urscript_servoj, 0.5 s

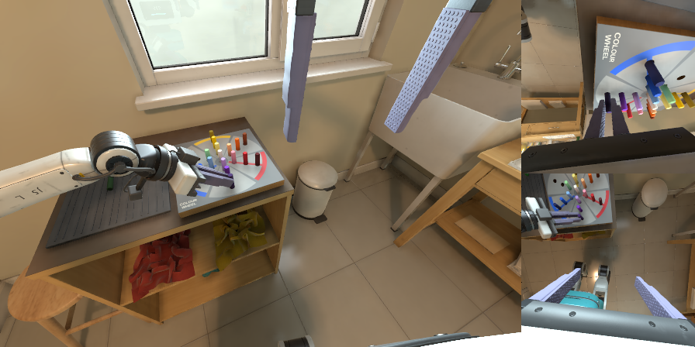R joints 148 35 -109 102 -41 98 -117, 343 -147 324, 0 0 -100, 0 -100 0, 128. L joints 75 45 -82 108 -102 46 2, 519 29 63, 34 -62 -71, 87 49 -1, 13. Torso joints 258. Base. Camera 150 -12 449, 70 -10 -71, -15 -99 0
servoj([2.5868, 0.6082, -1.8942, 1.7765, -0.7216, 1.7154, -2.0494]) # right
rq_move(0) # right
servoj([1.3089, 0.7859, -1.4278, 1.8934, -1.7841, 0.8033, 0.0425]) # left
rq_move(228) # left
set_torso([0.258])
set_base([0.000, 0.000, 0.0000])

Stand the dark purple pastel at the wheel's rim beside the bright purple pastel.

servoj([1.2982, 0.7883, -1.4318, 1.8960, -1.8014, 0.7893, 0.0434]) # left
rq_move(198) # left
